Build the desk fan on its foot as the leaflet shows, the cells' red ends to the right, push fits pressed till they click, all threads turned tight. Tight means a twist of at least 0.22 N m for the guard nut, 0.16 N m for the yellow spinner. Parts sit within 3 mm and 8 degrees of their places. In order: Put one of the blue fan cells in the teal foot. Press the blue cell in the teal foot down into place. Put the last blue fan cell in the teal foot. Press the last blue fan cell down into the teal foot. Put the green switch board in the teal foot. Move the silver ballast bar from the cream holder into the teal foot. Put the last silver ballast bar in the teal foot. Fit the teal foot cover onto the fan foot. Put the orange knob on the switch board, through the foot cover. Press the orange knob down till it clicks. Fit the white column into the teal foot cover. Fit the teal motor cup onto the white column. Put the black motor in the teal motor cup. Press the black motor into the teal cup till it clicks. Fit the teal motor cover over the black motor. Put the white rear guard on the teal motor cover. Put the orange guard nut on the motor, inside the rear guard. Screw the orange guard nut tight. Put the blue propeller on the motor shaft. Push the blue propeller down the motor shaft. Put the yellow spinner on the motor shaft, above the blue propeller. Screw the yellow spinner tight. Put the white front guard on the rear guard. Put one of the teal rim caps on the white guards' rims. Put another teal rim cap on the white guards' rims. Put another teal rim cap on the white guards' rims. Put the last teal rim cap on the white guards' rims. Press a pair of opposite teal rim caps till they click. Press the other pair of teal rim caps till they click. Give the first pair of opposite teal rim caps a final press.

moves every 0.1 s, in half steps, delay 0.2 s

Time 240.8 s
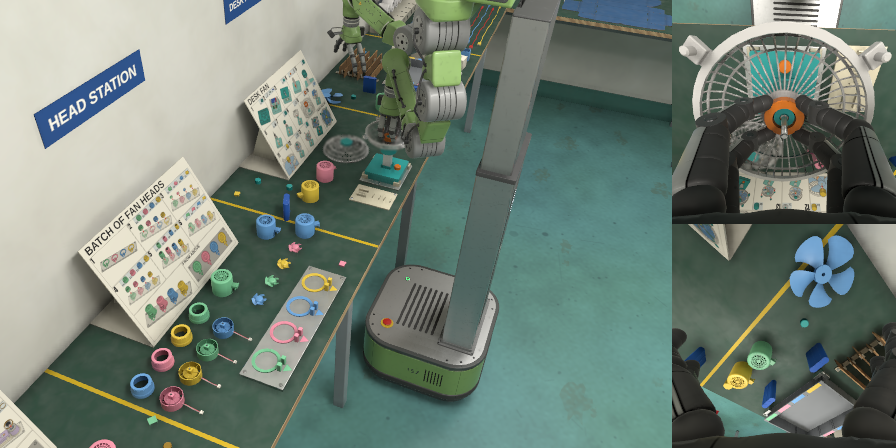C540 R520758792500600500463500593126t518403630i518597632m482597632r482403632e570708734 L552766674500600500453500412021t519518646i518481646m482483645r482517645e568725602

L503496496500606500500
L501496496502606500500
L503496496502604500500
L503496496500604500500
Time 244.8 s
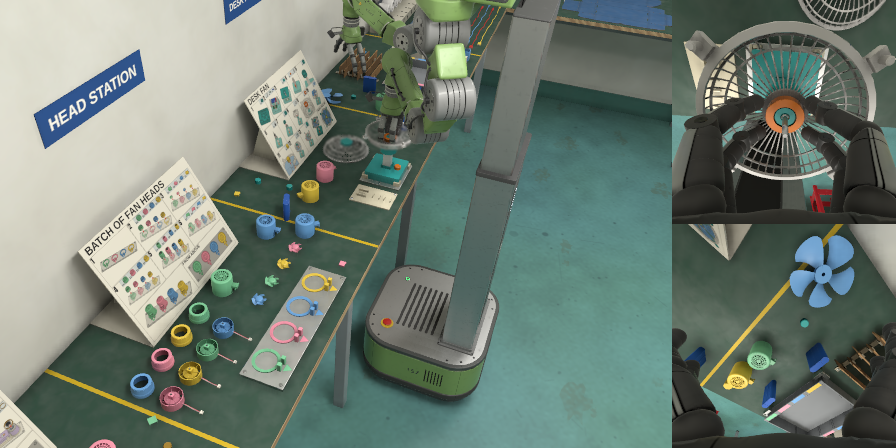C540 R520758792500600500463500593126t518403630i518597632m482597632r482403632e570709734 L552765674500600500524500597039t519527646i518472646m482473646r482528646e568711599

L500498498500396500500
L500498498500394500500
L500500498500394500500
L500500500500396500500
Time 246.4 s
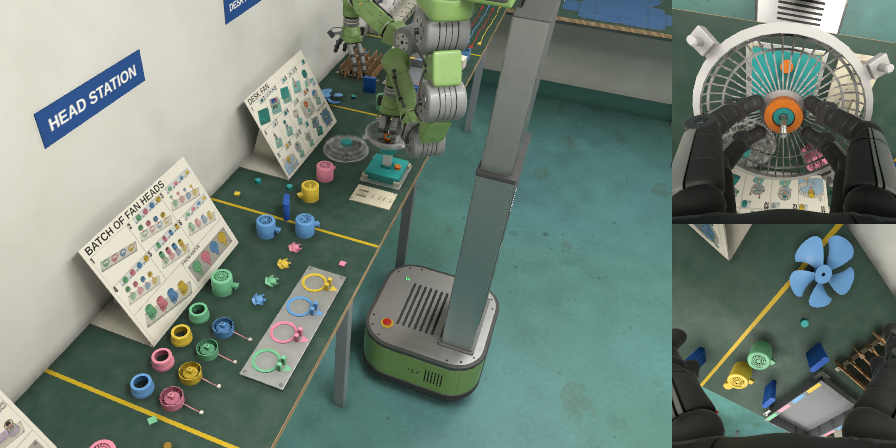C540 R520758792500600500463500593126t518403630i518597632m482597632r482403632e570709734 L552766674500600500482500402039t519527646i518472646m482472646r482528646e568724602

L503500496500416500500
L503500496500444500500
L502500498500478500500
L500500498
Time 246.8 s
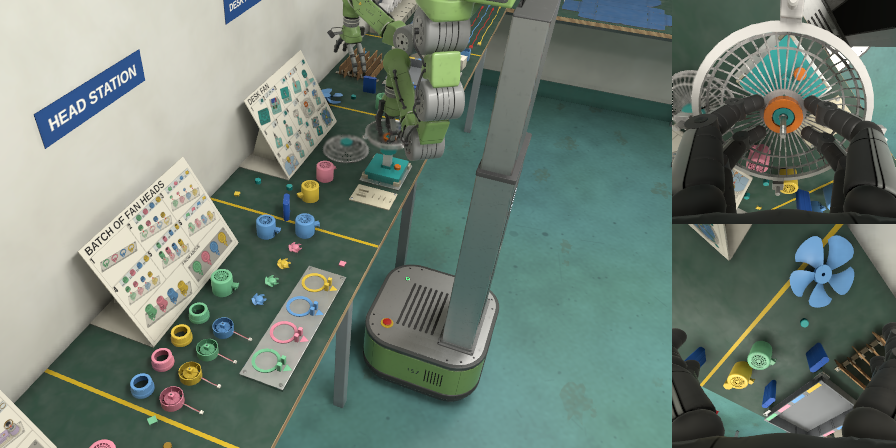C540 R520758792500600500463500593126t518403630i518597632m482597632r482403632e570709734 L552766674500600500543500410039t519527646i518472646m482472646r482528646e568727602

L500500498500500500500
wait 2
Lt500495500i500504500m500504500r500496500
hold
Lt500495500i500504500m500504500r500496500
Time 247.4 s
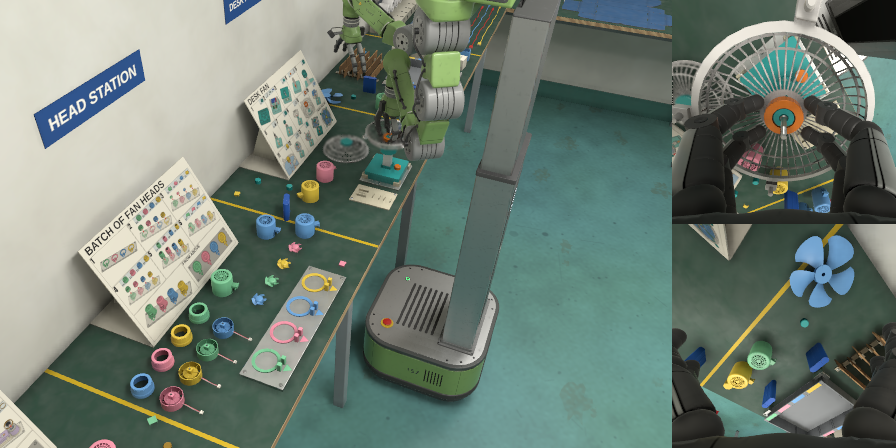C540 R520758792500600500463500593126t518403630i518597632m482597632r482403632e570709734 L552766674500600500552500414039t519527646i518472646m482472646r482528646e568727602

Lt500495500i500504500m500504500r500496500
Lt500495500i500504500m500504500r500496500
Lt500495500i500504500m500504500r500496500
Lt500501500i500499500m500504500r500496500
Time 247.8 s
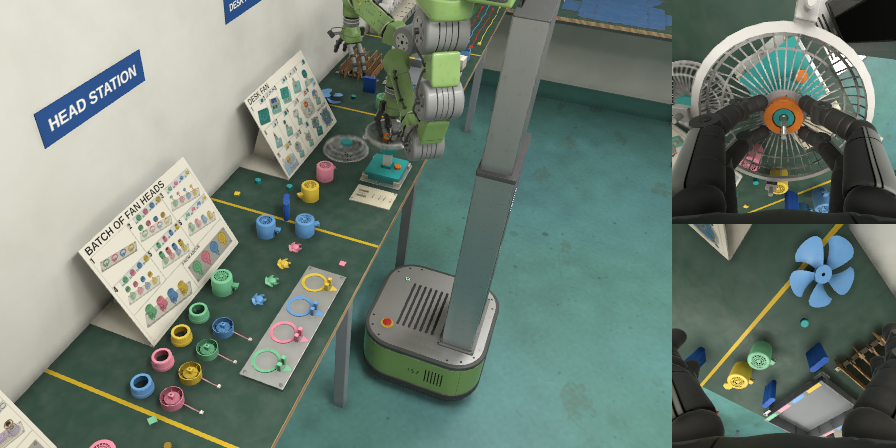C540 R520758792500600500463500593126t518403630i518597632m482597632r482403632e570709734 L552766674500600500552500414029t519521647i518476646m482477646r482523646e568727602

Li500499500m500499500r500496500
Lt500498499i500501500m500501500r500501500
Lt500487496i500515495m500515495r500487495
Lt500482493i500524491m500523491r500478491
Lt500485494i500520492m500520492r500481492
L500498498500518500500t499483493i500523491m500522491r500480492
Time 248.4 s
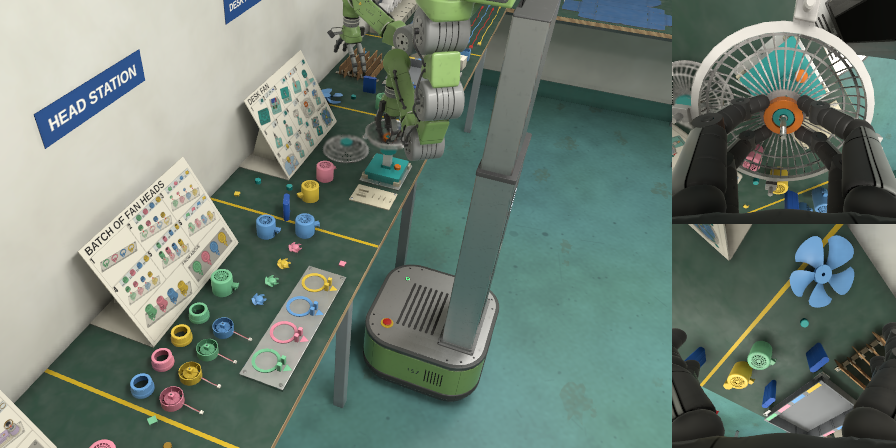C540 R520758792500600500463500593126t518403630i518597632m482597632r482403632e570709734 L552766674500600500552500414025t519519647i518479646m482480646r482519646e568727602

L500498498500548500500t499481492i500526489m500525489r500477490
L500498498502574500500i500527488m500525488r500476489
L500498498502592500500t499480491m500525488
L502498498500598500500t499479490i500529486m500528486r500474487
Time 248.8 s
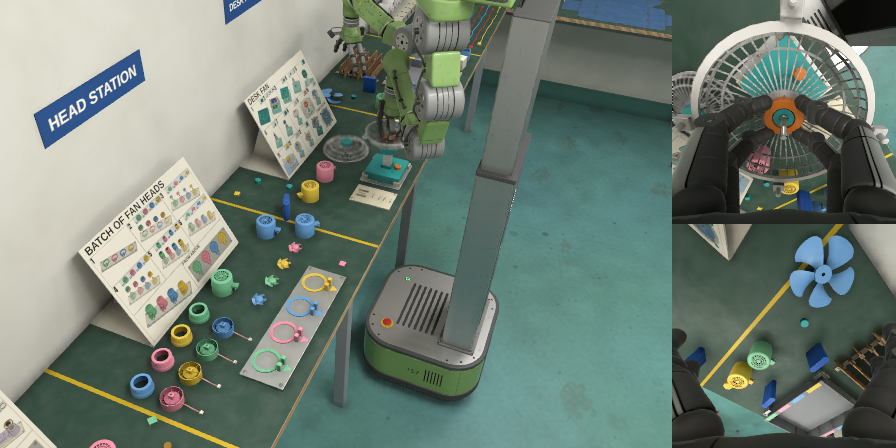C540 R520758792500600500463500593126t518403630i518597632m482597632r482403632e570709734 L552766674500600500536500407021t519517646i518481646m482483646r482516645e568727602

L502498498500602500500t499477489i500532484m500531484r500471485
L502496498500602500500t499474487i500535481m500534481r500468482
L502496498500602500500
L502496498500602500500t498475487
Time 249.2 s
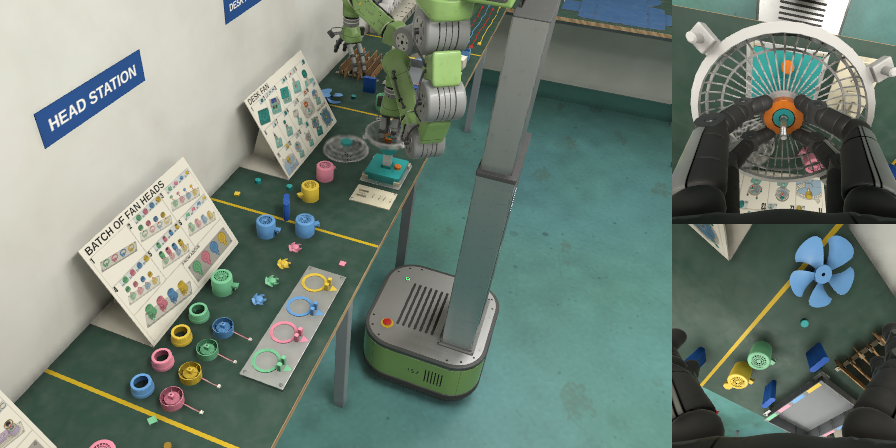C540 R520758792500600500463500593126t518403630i518597632m482597632r482403632e570709734 L552766674500600500465500406020t520517646i518481645m482483646r482516645e568725601

L503496496500602500500
L503496496500602500500
L503496496500602500500
L503496496500602500500
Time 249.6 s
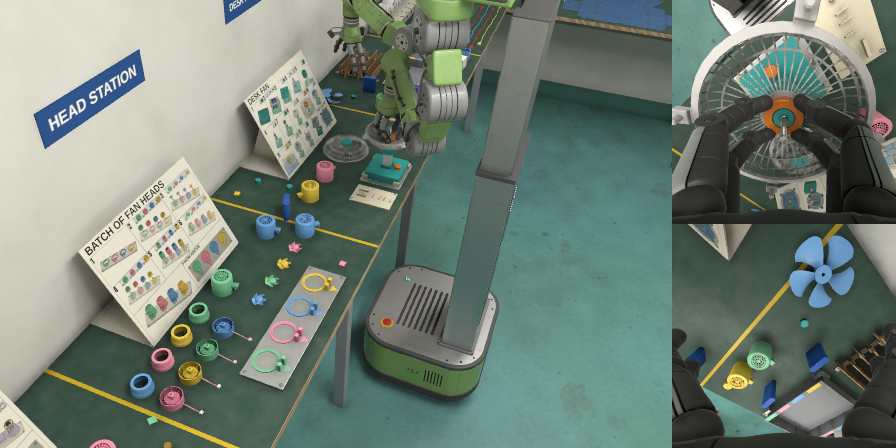C540 R520758792500600500463500593126t518403630i518597632m482597632r482403632e570709734 L552766674500600500414500449019t520516646i518481645m482484645r482515645e568722601

L503496496500602500500
L503496496500602500500
L503496496500602500500
L503496496500600500500
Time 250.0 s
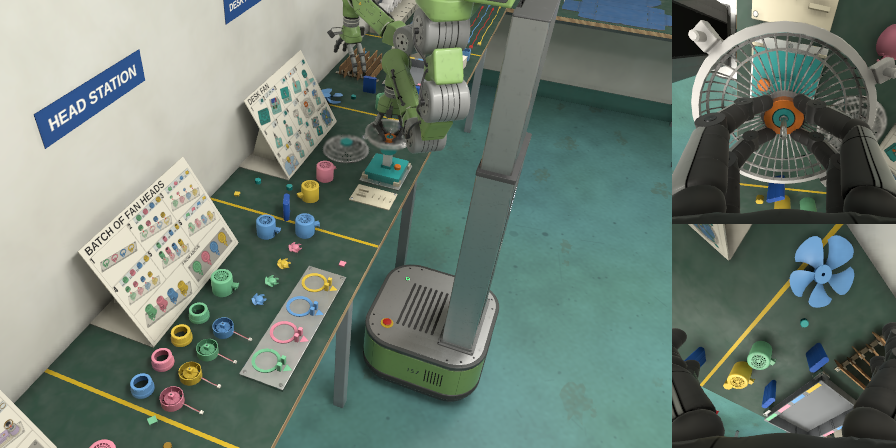C540 R520758792500600500463500593126t518403630i518597632m482597632r482403632e570709734 L552766674500600499406500534019t520516646i518481645m482484645r482515645e568720601

L501496496500602500500
L501496496500602500500i501535481m501533482r501468483
L501494496500602500500
L501494496500602500500t497475487i501535481m501533482r501469483
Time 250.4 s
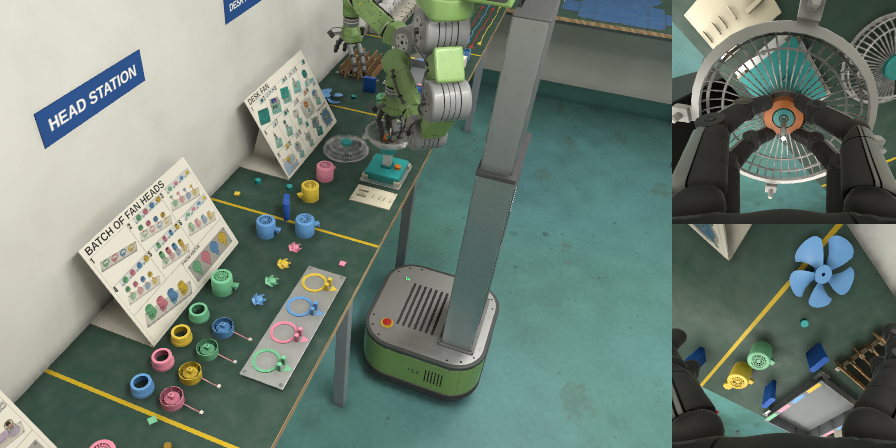C540 R520758792500600500463500593126t518403630i518597632m482597632r482403632e570709734 L552766674500600499456501590019t520516646i518481645m482484645r482515645e568717600

L501496496500602500500i501535481m501533482r501469483
L501496496500592500500i501535481m501533481r501469483
L501496496500582500500i501535481m501533481r501469483
L501496496500568500500i502535481m502533481r502468483
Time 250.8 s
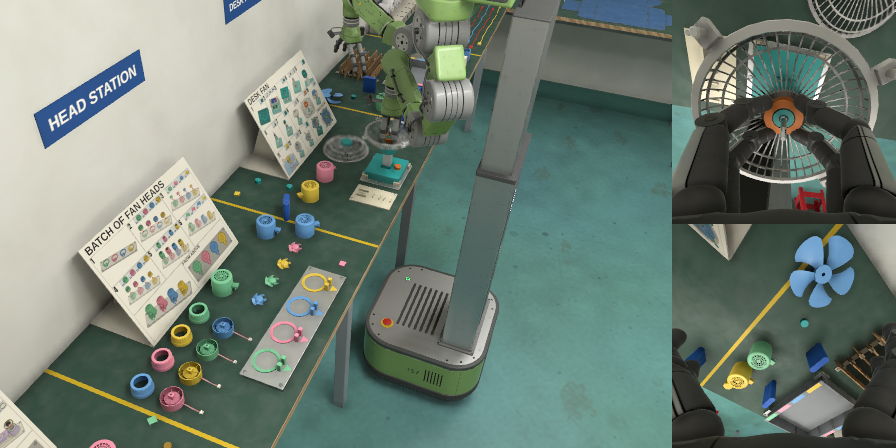C540 R520758792500600500463500593126t518403630i518597632m482597632r482403632e570709734 L552766674500600499532501595019t520516646i518481645m482484645r482515645e568714599

L501494496500554500500i502535481m502532482r502468483
L500494498502538500500i502535481m502531482r502468483
Li502535480m502531482r502468482
L502496498500506500500i502535480m502531482r502468482
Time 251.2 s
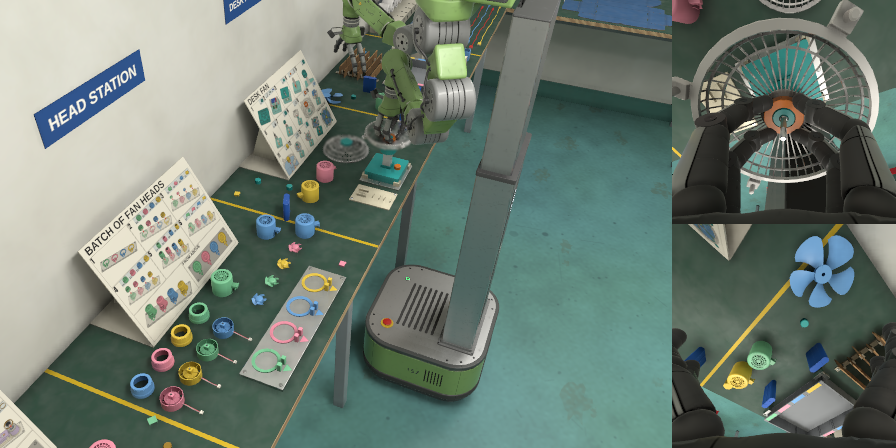C540 R520758792500600500463500593126t518403630i518597632m482597632r482403632e570709734 L552766674500600499574501567018t521515645i518481645m482485645r482516645e568712599

Li502535480m502531482r502468482
Lt496477488i502534482m502530483r502469484
Lt498489496i501517494m501515494r501484494
Lt501500500i500500501m500501500r500499500
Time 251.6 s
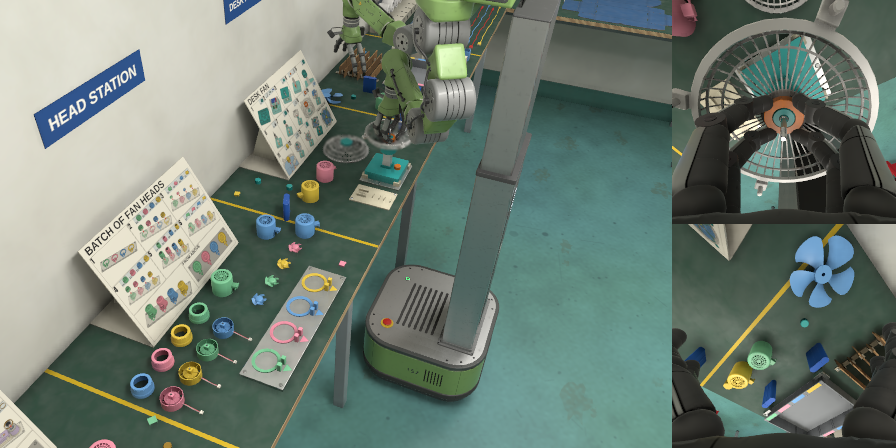C540 R520758792500600500463500593126t518403630i518597632m482597632r482403632e570709734 L552766674500600499578500562017t521515645i518482645m482485645r482516645e568712599

Lt500501500i500499500m500499500r500501500
L501496496t499501500i500499500m500498500r500501500
Lt499502499i500499499m500498499r500501499
Lt499502499i500498499m500498499r500502499
Lt498509500i500492500m500491500r500508500
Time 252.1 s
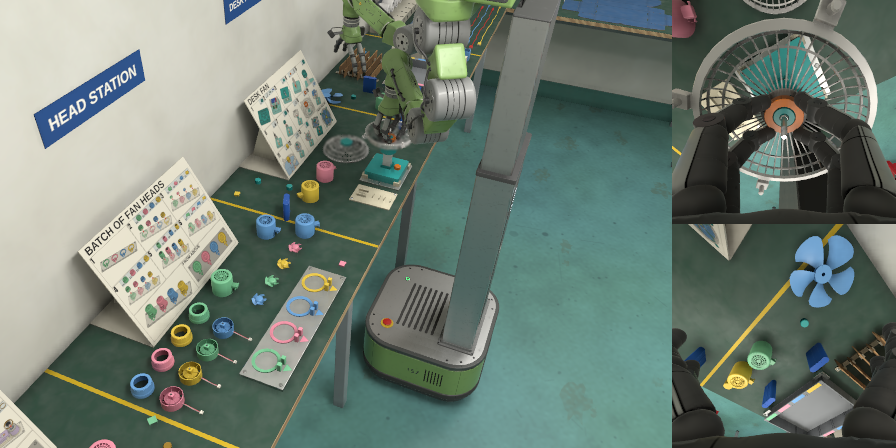C540 R520758792500600500463500593126t518403630i518597632m482597632r482403632e570709734 L552766674500600500579500561023t522517646i518479646m482483646r482518646e568712599

Re500502502 Lt498510501m500489501r500510501e500482498
Lt497508501i500495501m500492501r500507501
Lt498502501i500500501r500503501
Lt499500500i500501500
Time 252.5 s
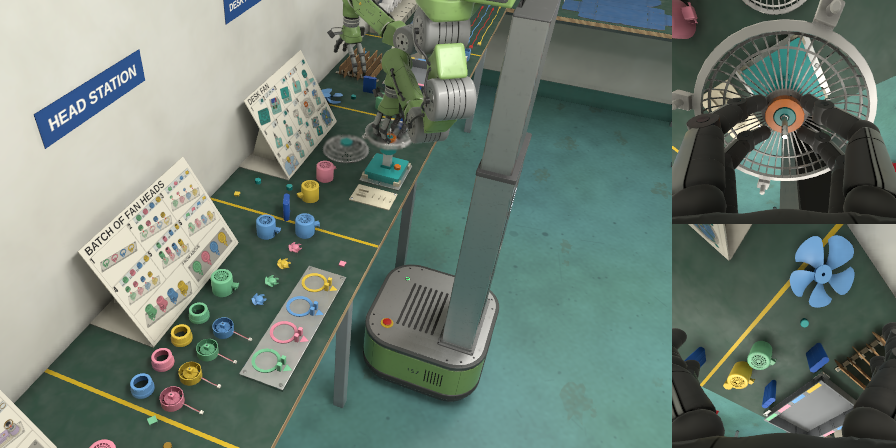C540 R520758792500600500463500593126t518403630i518597632m482597632r482403632e570709734 L552766674500600500579500561036t520525646i518473646m482476646r482525646e568710599

Li500501500
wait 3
Rt500503503i500496503m500497503r500504503
Rt500511509i500489508m500489508r500511508
Rt500518513i500481512m500481512r500519512
Rt500519513i500480512m500480512r500520512
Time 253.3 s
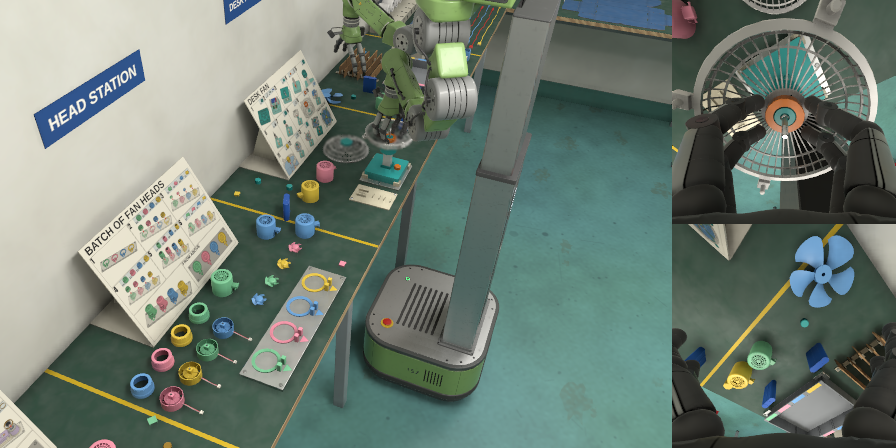C540 R520758792500600500463500593126t518404631i518597632m482597632r482403632e570709734 L552766674500600500579500561039t518528646i518473647m482472646r482528647e568709599

hold
hold
hold
hold
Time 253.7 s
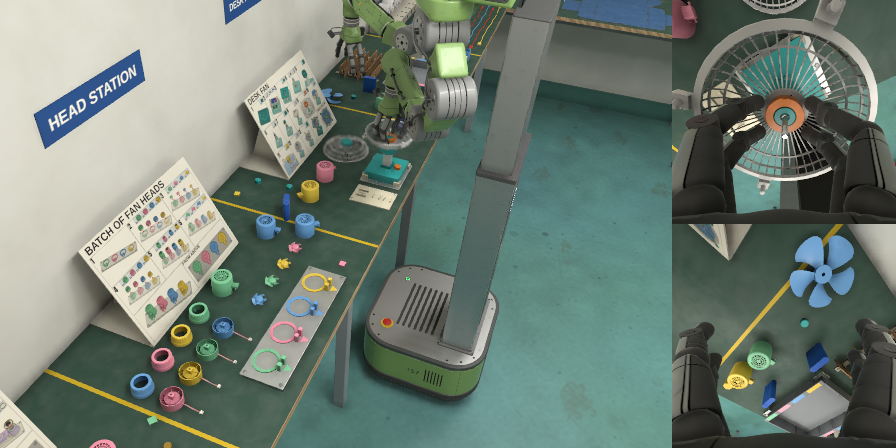C540 R520758792500600500463500593126t518424646i518577645m482577645r482423645e570709734 L552766674500600500579500561039t518528646i518473647m482472646r482528647e568709599

L500476498
L500448498
L499424496
Re500502500 L489410496e497470514
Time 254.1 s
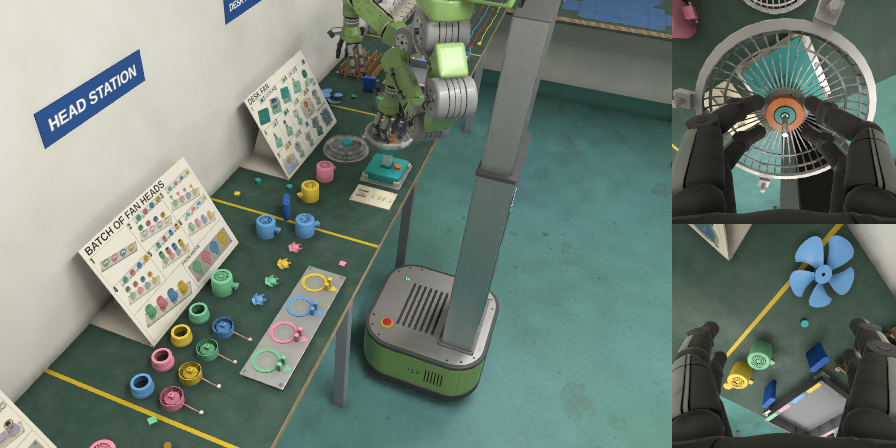C540 R520758792500600500463500593126t518426647i518574646m482574646r482426646e570709734 L552764674500600500579500561039t518528646i518473647m482472646r482528647e568709599

L456422493e494482521
L423446489e491490527
L403474487e486494528
L393496483500498502500
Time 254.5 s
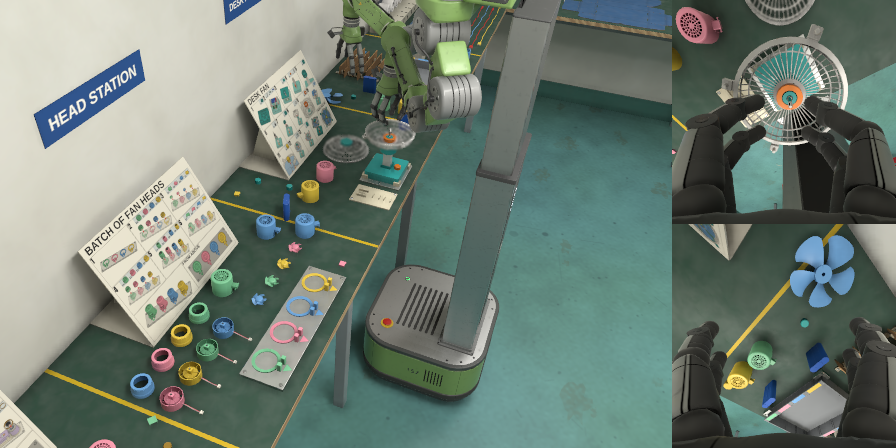C540 R520758792500600500463500593126t518426647i518574647m482574646r482426646e570710734 L548747673500600500579500561039t518528646i518473647m482472646r482528647e568703601

L393506476500488502500
L395508473500476502500
L396506467500466502500
L395504463500458502500
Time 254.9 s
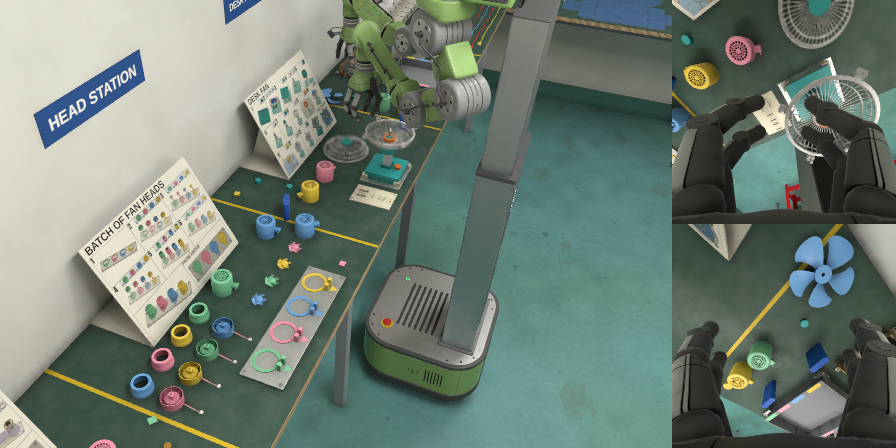C540 R520758792500600500463500593126t518426647i518574647m482574646r482426646e570709734 L525744670500600500577500564039t518528646i518473647m482472646r482528647e564702607

L398502459500450502500
L399502453500446502500
L402502448500446502500
L403500444500446502500
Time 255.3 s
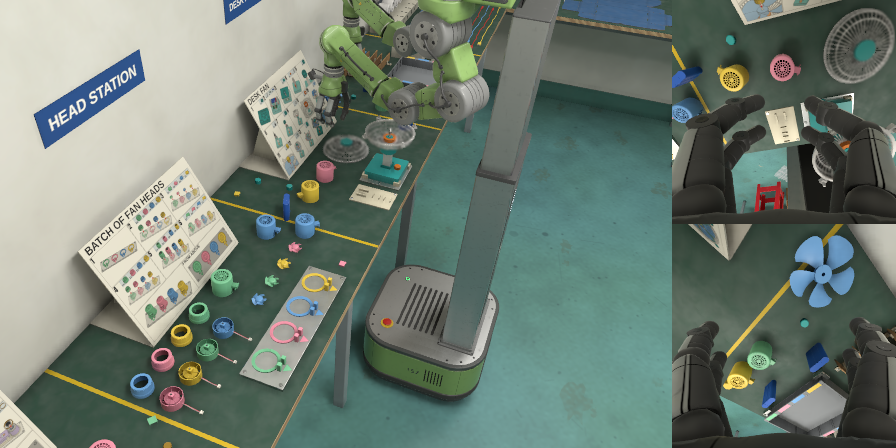C540 R520758792500600500463500593126t518426647i518574647m482574646r482426646e570709734 L502745663501600500554500584039t518528646i518473647m482472646r482528647e556703611

L406500440500448502500
L411500437500452502500
L420504439500458502500
L433508448500466502500
